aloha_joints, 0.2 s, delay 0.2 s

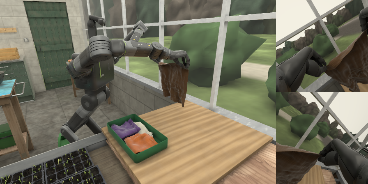R joints 122 26 -115 87 63 -21 59, 638 0 1159, 44 32 -84, 69 48 54, 0, tips 14 39 125, 21 50 126, 3 49 126, -12 47 122, -28 49 109. L joints 140 25 -114 130 66 -106 131, 441 152 1160, 51 22 -83, -67 -51 -54, 0, tips 15 -34 124, 22 -48 125, 4 -46 125, -12 -47 122, -28 -49 109. Torso joints 284. Base. Camera 722 -1010 1379, -34 87 -36, 94 35 -4
[2.446, 0.440, -1.988, 2.274, 1.145, -1.845, 2.291, 0.00, 0.015, -0.034, 0.124, 0.022, -0.048, 0.125, 0.004, -0.046, 0.125, -0.012, -0.047, 0.122, -0.028, -0.049, 0.109, 2.127, 0.462, -2.002, 1.519, 1.093, -0.363, 1.030, 0.00, 0.014, 0.039, 0.125, 0.021, 0.050, 0.126, 0.003, 0.049, 0.126, -0.012, 0.047, 0.122, -0.028, 0.049, 0.109, 0.284, 0.000, 0.000, 0.000]

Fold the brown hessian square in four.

[2.433, 0.419, -1.977, 2.254, 1.122, -1.812, 2.269, 0.00, 0.017, -0.050, 0.118, 0.020, -0.038, 0.120, 0.005, -0.043, 0.123, -0.012, -0.048, 0.122, -0.028, -0.050, 0.109, 2.143, 0.513, -2.017, 1.564, 1.049, -0.390, 1.071, 0.00, 0.017, 0.059, 0.118, 0.020, 0.038, 0.121, 0.004, 0.042, 0.123, -0.012, 0.048, 0.122, -0.027, 0.050, 0.109, 0.284, 0.000, -0.005, 0.042]
